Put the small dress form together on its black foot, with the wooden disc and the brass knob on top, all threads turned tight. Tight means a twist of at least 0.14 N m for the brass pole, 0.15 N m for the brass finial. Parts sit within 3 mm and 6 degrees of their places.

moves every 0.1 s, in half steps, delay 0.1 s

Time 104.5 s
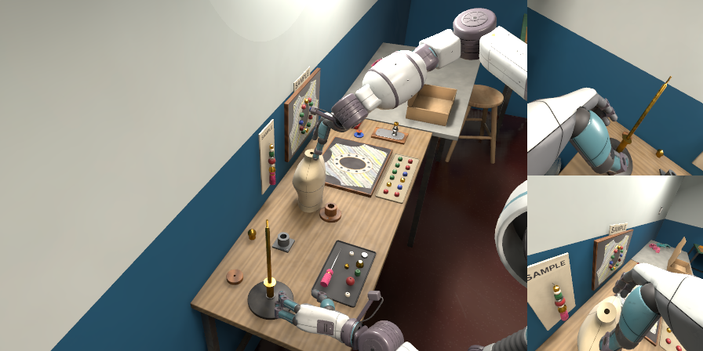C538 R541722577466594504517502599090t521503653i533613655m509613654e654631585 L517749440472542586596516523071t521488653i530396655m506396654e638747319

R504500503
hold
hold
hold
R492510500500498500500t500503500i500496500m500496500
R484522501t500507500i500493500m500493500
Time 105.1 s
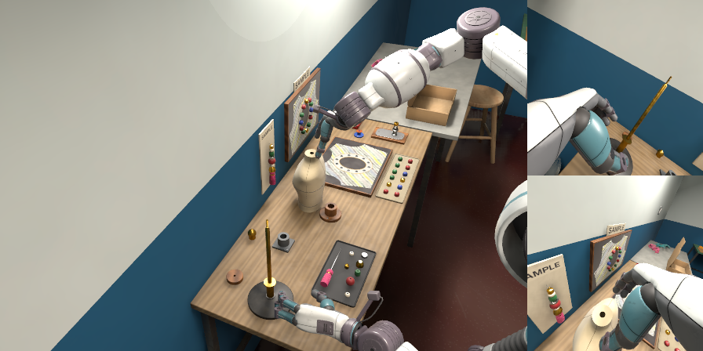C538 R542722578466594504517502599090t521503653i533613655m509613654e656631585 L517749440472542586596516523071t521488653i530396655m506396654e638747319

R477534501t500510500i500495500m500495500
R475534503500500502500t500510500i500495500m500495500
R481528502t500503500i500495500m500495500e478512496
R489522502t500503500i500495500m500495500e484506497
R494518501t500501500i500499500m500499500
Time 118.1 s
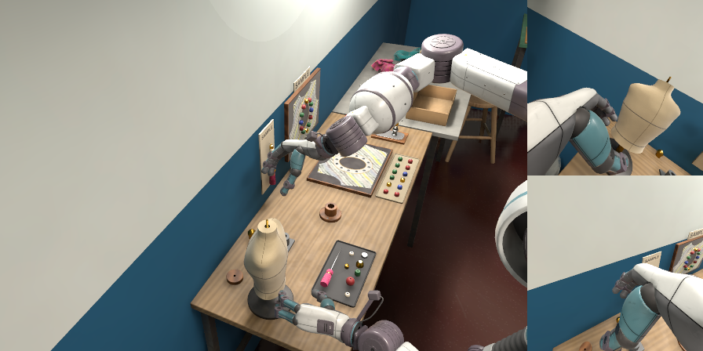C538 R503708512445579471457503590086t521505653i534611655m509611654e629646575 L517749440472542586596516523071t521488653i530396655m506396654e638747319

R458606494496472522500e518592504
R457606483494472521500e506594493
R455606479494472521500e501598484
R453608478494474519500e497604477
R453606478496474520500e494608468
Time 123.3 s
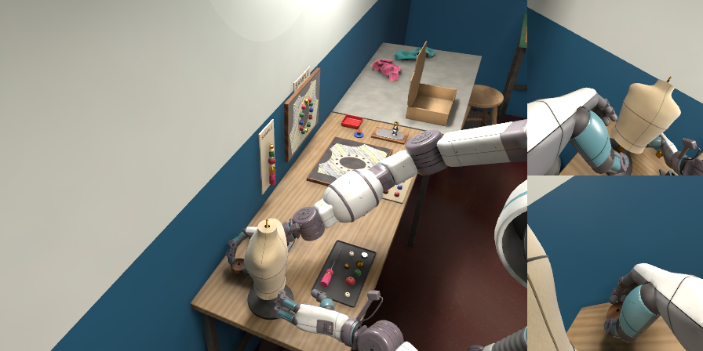C538 R475776495444557440421487561038t523529653i533581654m509593655e625713549 L517749440472542586596516523071t521488653i530396655m506396654e638747319

R524436523500502500500t499507499m500492498e516446550
R525426519500506498500t500510498e517444548
R521404519500510500500t500509498m500494498e513432548
R523398515500512500500t500510498i500499499m500493498e511428545
R522390513500512500500t500511498i500498499m500491497e510428543
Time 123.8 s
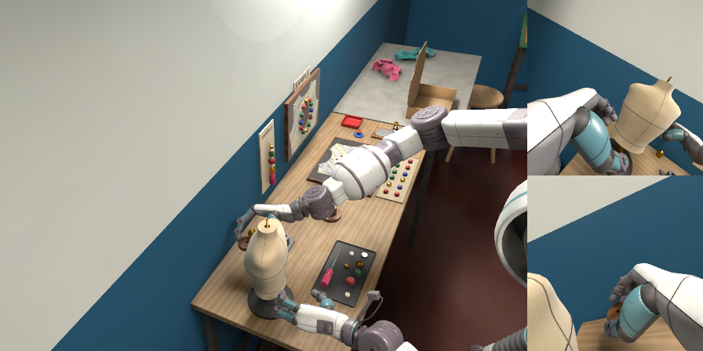C538 R481755501441557443425487565040t522528653i533584654m509593655e629699562 L517749440472542586596516523071t521488653i530396655m506396654e638747319

R522388513500514498500t500513497i499497499m500489497e510428539
R520390514500514498500t500517496i499496499m499487496e509430535
R520386512500512500500t500518496e509430528
R522390504500514500500t500518496i500497499m499485496e505434524
R522388490500514500500i500498500m500485496e499440516
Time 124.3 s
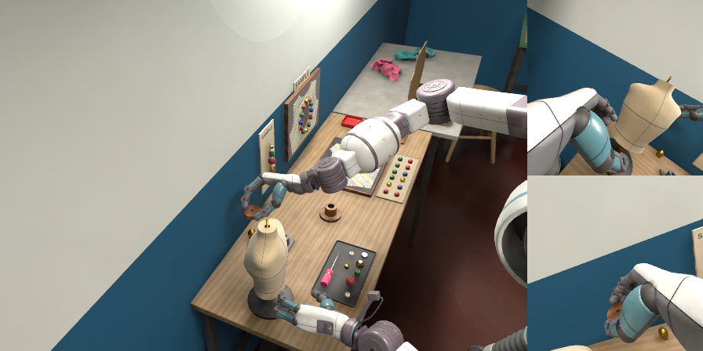C538 R486726504434557451434487574036t523530653i533579653m508593655e633681572 L517749440472542586596516523071t521488653i530396655m506396654e638748319

R525398468500516500500t500516497e487452505
R527404446500516500500e471460494
R527422420500516500500t499515497i500501500m500486496e453474478
R525438405500516500500t499514497m500487496e438486465
R524452393500516500500t499512498i500502501m500488497e424494452
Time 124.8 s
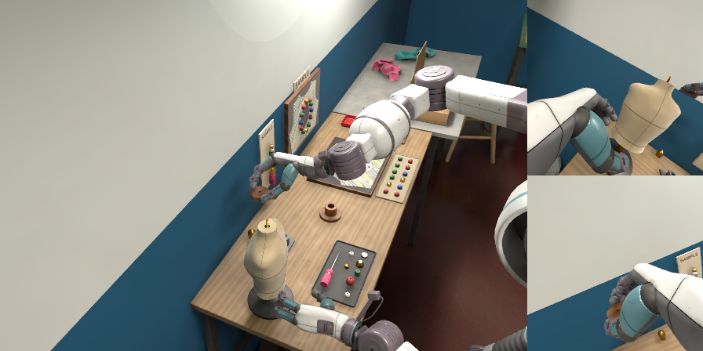C538 R493701492428557461446487583035t523530653i533578653m509593655e628669572 L517749440472542586596516523071t521488653i530396655m506396654e638748319

R522462392500514500500t499511498e419498445
R518468402500512500500e424500442
R514478419500510500500t498511498i500501500e436502446
R510498443500506500500t498510498m500489497
R504518468t498508498i500502500m500490497
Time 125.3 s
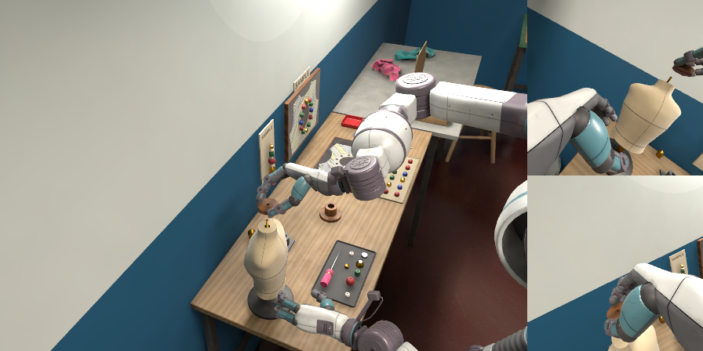C538 R498693469424557470455488589037t523529653i533580653m509593655e610668559 L517749440472542586596516523071t521488653i530396655m506396654e638748319

R502530488500502500500t498504499i501504501m500491498
R500530498t499503499m500492498e499516494
R500520500t499505499
Rt500507499
Rt500508499i500499499
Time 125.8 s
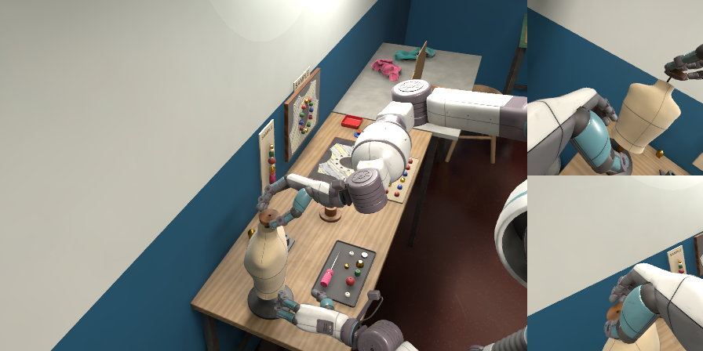C538 R499699466423557471456487589041t522527653i534584654m509592655e607672556 L517749440472542586596516523071t521488653i530396655m506396654e638747319

Rm500493498
Rt500508499
Rt500511498i500499500m500491498
Rt500513498i500498500
Rt500515497i499497500m500489497
Rt500512498i500499500m500490497
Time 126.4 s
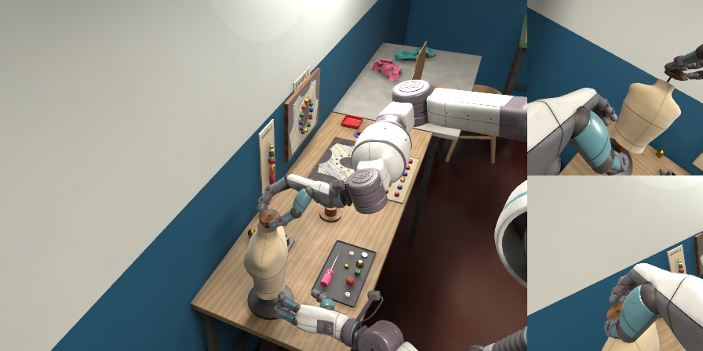C538 R499699466423557471456487589038t522528653i533581653m509592655e607672556 L517749440472542586596516523071t521488653i530396655m506396654e638747319

Rt500507499i500502501m500491498
R498500500t499506499m500492498
R491500502t499506499i500502500
R487498503
Ri500501500
hold
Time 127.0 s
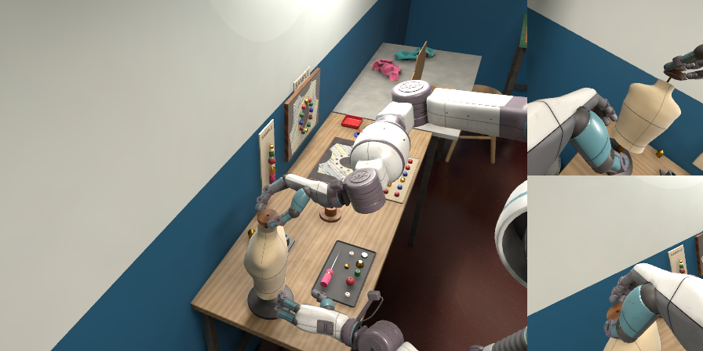C538 R497699466424557471456487589040t522527653i533583654m509592655e607672556 L517749440472542586596516523071t521488653i530396655m506396654e638747319

R500500500
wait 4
R500506500
R500510500
R500512500
R500508500
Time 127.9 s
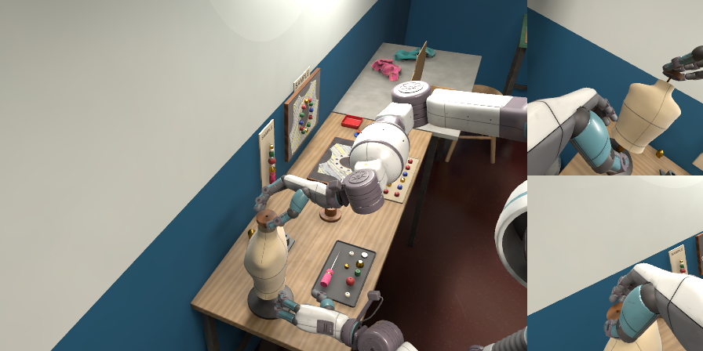C538 R497700467424557471456487589040t522527653i533584654m509592655e607673555 L517749440472542586596516523071t521488653i530396655m506396654e638747319

hold
hold
R500500500
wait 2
R500510500502500502500e498498500
R500520498504500503500
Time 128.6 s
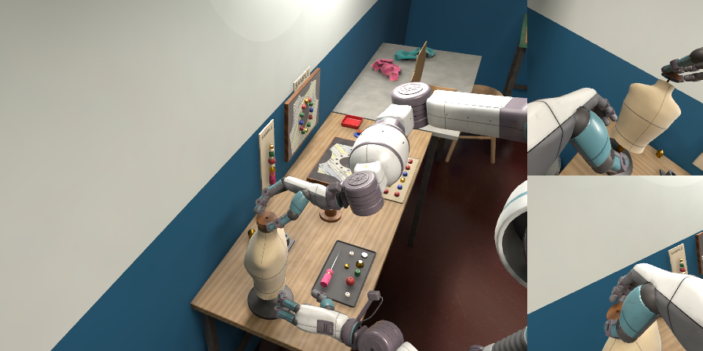C538 R497701467423557471456487589040t522527653i533584654m509592655e607674555 L517749440472542586596516523071t521488653i530396655m506396654e638747319

R500524498504500503500
R500518500t500507499
R500510500
hold
hold
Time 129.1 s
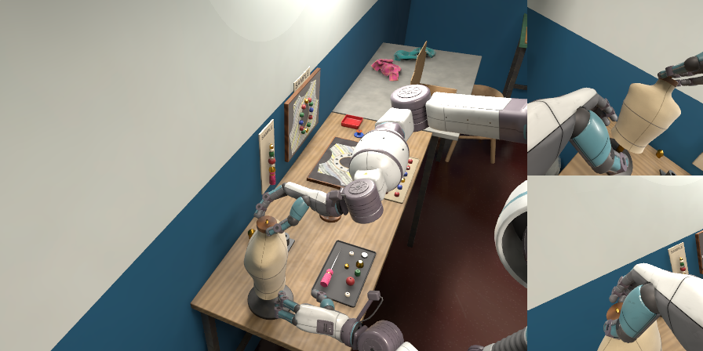C538 R497705466422556472457485589040t523527653i533584654m509592655e607676555 L517749440472542586596516523071t521488653i530396655m506396654e638748319

R500502500
Rt500505499m499494498
Rt500502500m500498500
R500500500t499500500m500501500
Rt499499500i500501500
Ri500502500m500501500
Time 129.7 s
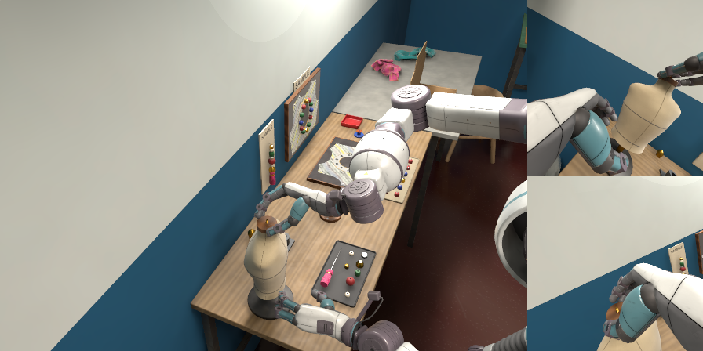C538 R497706466422556472457485589041t524527654i533584654m509593655e607676555 L517749440472542586596516523071t521488653i530396655m506396654e638748319

Rt500499500i500502500m500501500
Rt500497500i500504500m500503500
Rt499493500i500509501m500506500
Rt499492499i500512500m500507499
Rm500504499
Rt499497500m499500500
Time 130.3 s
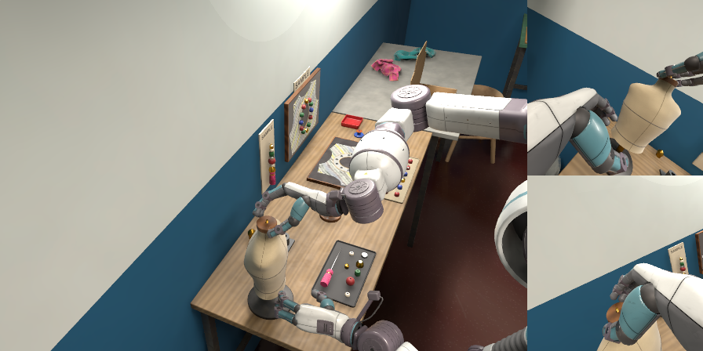C538 R497706467422556472457485589056t522520653i533594655m510600655e607676555 L517749440472542586596516523071t521488653i530396655m506396654e638748319

hold
Rm500498500
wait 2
R505484503t500497500i500504500m500503500
R513468507t500494500i500507500m500507500e505478513
R520452512t500493500i500508500m500507500e511466518
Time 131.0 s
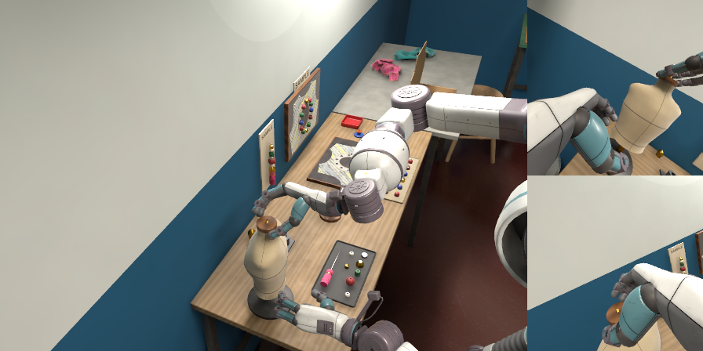C538 R497705467422556472457485589063t522516653i533599654m509600654e608676555 L517749440472542586596516523071t521488653i530396655m506396654e638748319

R523450519t500502500i500497500m500497500e514468521
R517458538498504498500t500508500i500495501m500495500e521474525
R508480559497510495500t500502500i500499500m500499500e527484528
R495498583497516493500t500502500i500499500m500499500e533492529
R489522596497518493500t500504500i500497500m500497500e535504528
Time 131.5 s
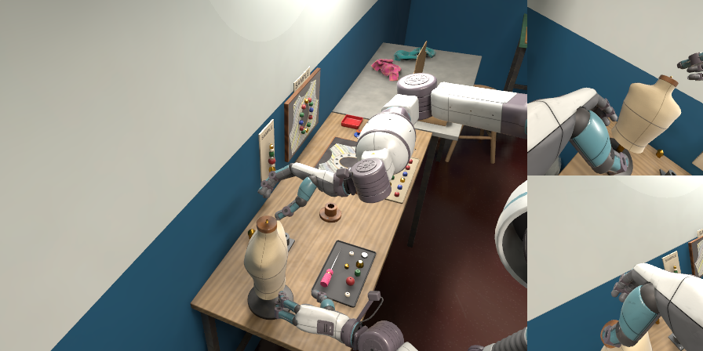C538 R502694475422557474459486590064t522517653i533601655m509601655e612669561 L517749440472542586596516523071t521488653i530396655m506396654e638747319

R486538599495520493500t501512499i500493500m500493499e534514523
R487548595495522493500t500499500i501500500m500499500e529518518
R487560585495522493500i500501500e521524508
R489576575495522493500t499494500e516534501
R489586563497520493500e509540494
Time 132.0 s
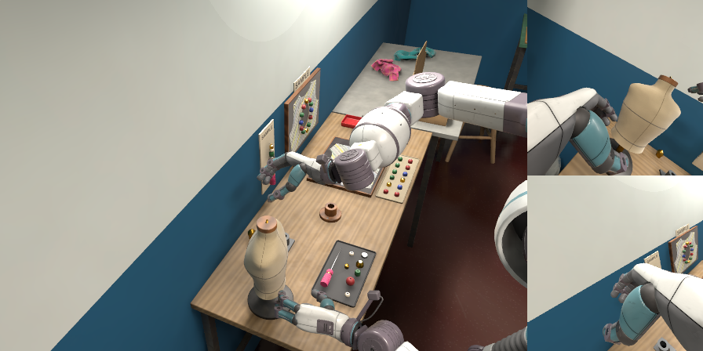C538 R499705500423562485476492597059t522519653i534599655m509598654e620672567 L517749440472542586596516523071t521488653i530396655m506396654e638748319

R491590553497520493500e509564486
R492596549497520493500e511582478
R492598547495522493500e507574477
R492594549497522493500e500552478
R490596547497520493500e506562473
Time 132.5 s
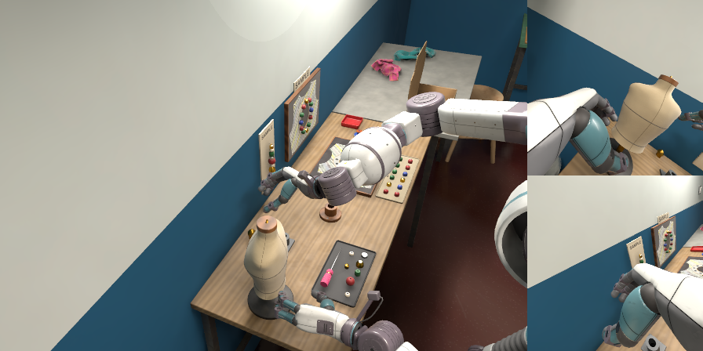C538 R496729515425566497494497600062t521517653i533599655m509599655e623688563 L517749440472542586596516523071t521488653i530396655m506396654e638747319

R490596549497520495500e511574467
R492596547495520495500e504564468
R490586541497518495500e496542471
R483576531499514496500e488530471
R478564520498508498500e488532469
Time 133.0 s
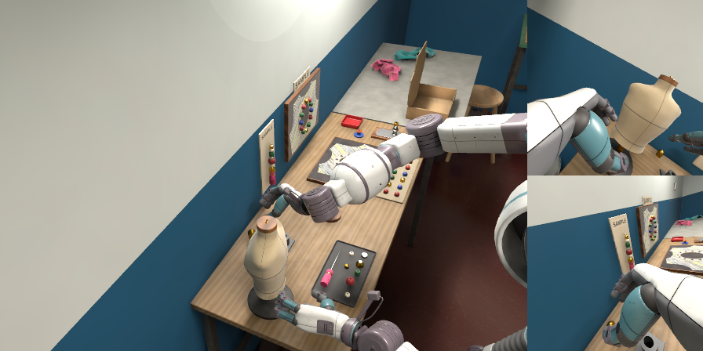C538 R494754529430571507511501599062t521517653i533599655m509599655e624703556 L517749440472542586596516523071t521488653i530396655m506396654e638748319

R476560509e497548463
R476546505e497542465
R479538502e491524474
R487522502
hold
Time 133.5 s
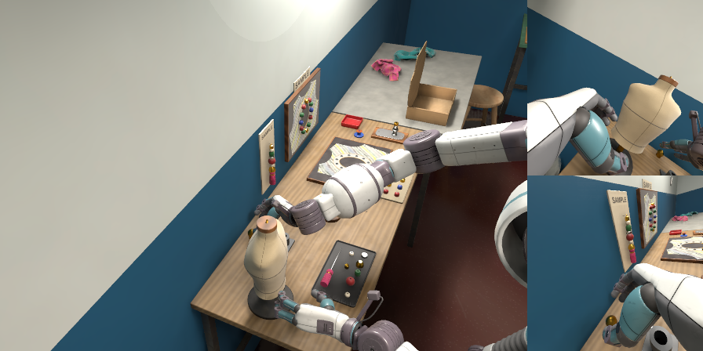C538 R489769532431572509515501599062t521517653i533599655m509599655e622712548 L517749440472542586596516523071t521488653i530396655m506396654e638748319

hold
hold
hold
hold
R494512501t500503500i500498500m500498500
R489526504t500506500i500495500m500495500
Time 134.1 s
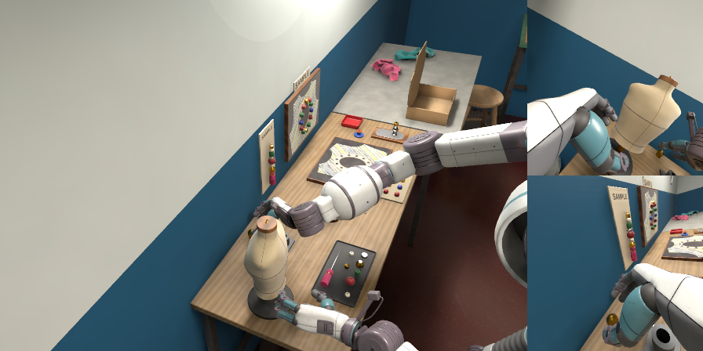C538 R488770532431571509514501599062t521517653i533599655m509599655e622712547 L517749440472542586596516523071t521488653i530396655m506396654e638748319

R485538505m500495500
R483538505t500504500i500495500m500495500
R485532501t500504500i500495500m500495500e488506481
R492524500i500495500m500496500e490502488
R495518503502502500500t500499500i500499500m500499500e494502491
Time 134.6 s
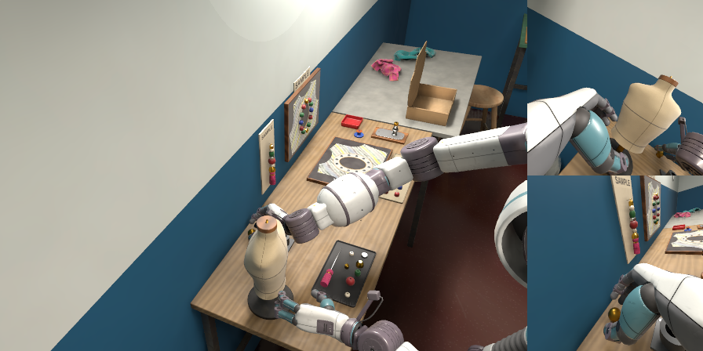C538 R484779533431572509514501599048t521523653i533592655m509592654e619715542 L517749440472542586596516523071t521488653i530396655m506396654e638748319

R496518501t500504499i500498499m500498499
R496510499t500501500i500499500m500499500
hold
Rt500504500i500497500m500498500
Rt500501500i500501500m500500501
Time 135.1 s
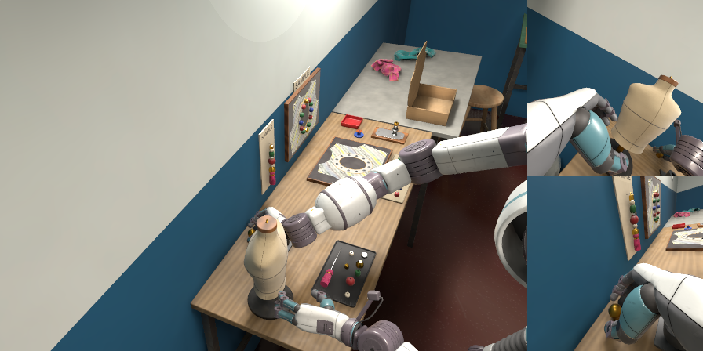C538 R483782533431571510515500599043t521526653i533589655m509589654e618716540 L517749440472542586596516523071t521488653i530396655m506396654e638748319

Ri500501500m500501500
Rm500501500
Rt500501500i500498500m500497500
Rt500504500i500495500m500495500
R502502502498498502500m500495500
Rt500504500i500495500m500495500
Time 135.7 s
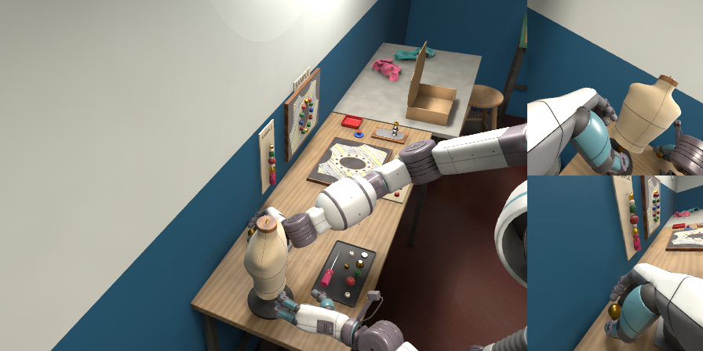C538 R483782533431571510515500599038t522529653i533587655m509586655e618716540 L517749440472542586596516523071t521488653i530396655m506396654e638747319

Rt500503500i500495500m500495500
Rt500503500i500495500m500495500
Rt500504500i500495500m500495500
Rt500504500i500495500m500495500
Rt500499500i500499500m500499500
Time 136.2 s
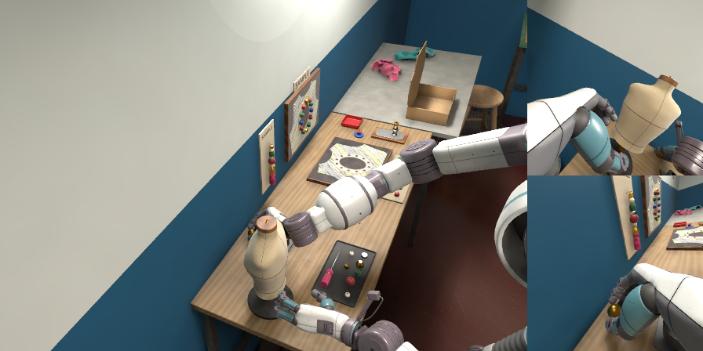C538 R484782533430571509514502599025t522533653i533579655m509579655e619716541 L517749440472542586596516523071t521488653i530396655m506396654e638747319

Rt500505499i500498499m500498499
Rt501512497i499495498m500495497
Rt501516496i499493498m499493497
hold
R500496500t501515496i499492498
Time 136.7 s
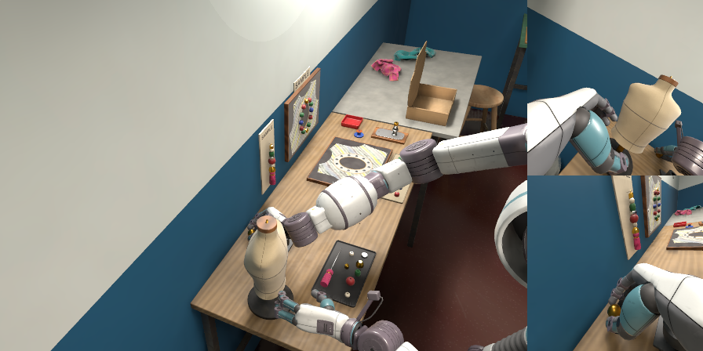C538 R484782533430571509514502599022t522535653i534578654m509577654e619716541 L517749440472542586596516523071t521488653i530396655m506396654e638748319

R506484501m500493498
R512470502
R519456506m500493497
R523448507e516480534
R522440500e514476533
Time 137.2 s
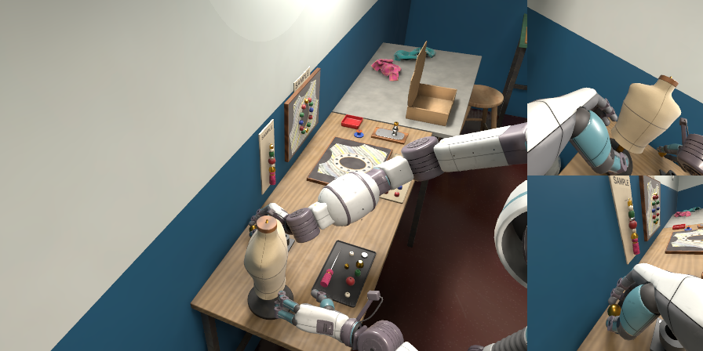C538 R486776534430571509514501599021t522535653i534577655m509577655e621715544 L517749440472542586596516523071t521488653i530396655m506396654e638747319

R518438491500496500500e514476531
R515430477500488500500e516472534
R513422464500480500500e515468536
R510412451500474500500e513464535
R509410447500472500500e510460533
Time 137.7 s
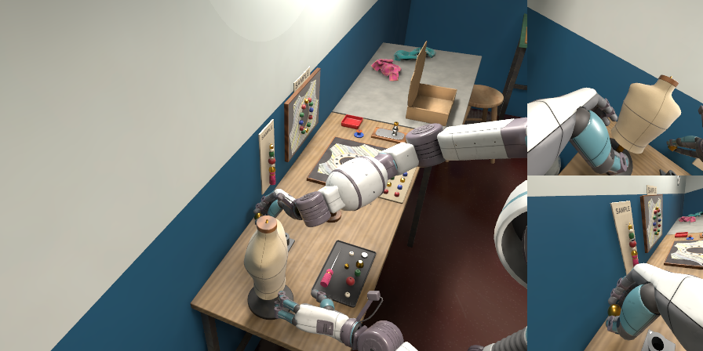C538 R490761531430571505509501600021t522535653i534577655m509577654e625708553 L517749440472542586596516523071t521488653i530396655m506396654e638748319

R508408442498472500500e506458532
R508408442498472500500e504458529
R510410443498472500500e501458525
R510408443500472500500e500456522
R508410440500472500500e496456520
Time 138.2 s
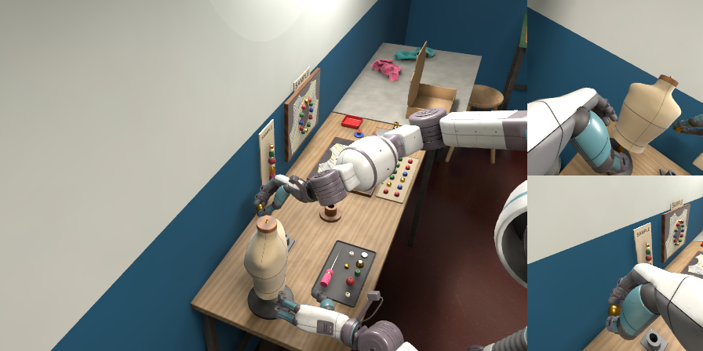C538 R493735514431571486482502598021t522535653i534577655m509577654e627697561 L517749440472542586596516523071t521488653i530396655m506396654e638748319

R509416435498472500500e491460514
R510416433498472500500e489460512
R510420429500472500500e486460507
R509424424500472500500e481460502
R510428420498474500500e478462500
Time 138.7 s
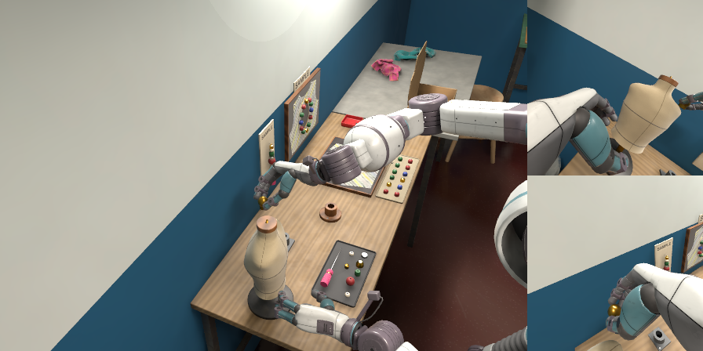C538 R495712496436571470459501591021t522535653i534577655m509577654e624686565 L517749440472542586596516523071t521488653i530396655m506396654e638748319

R510432420498474500500e476464497
R510434420500474500500e475466495
R509442428500476500500e477468493
R508458440498480500500e483476494
R506484462498486500500
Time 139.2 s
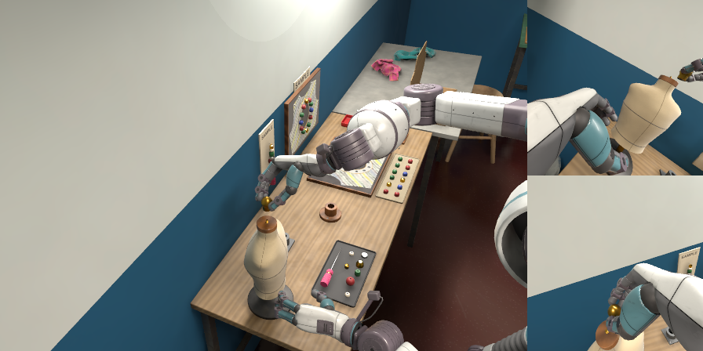C538 R498694475445570456439501579021t522535653i534577655m509577654e617677563 L517749440472542586596516523071t521488653i530396655m506396654e638748319

R504512480500492500500
R501528494
R500528498
R500518500
hold
